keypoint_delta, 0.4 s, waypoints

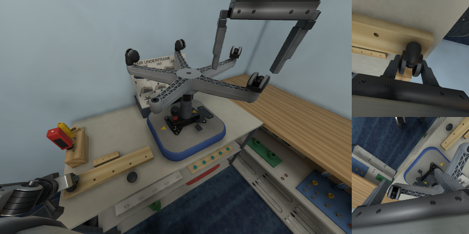R 145 90 253, 0 100 0, -98 0 17, 110. L -460 549 172, -25 85 46, -88 0 -47, 47. Base. Head 10 44. Camera 614, 0 69 72, 100 0 0

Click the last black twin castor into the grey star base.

R500500499 L520435542518500515505499496 B500500500 E500500
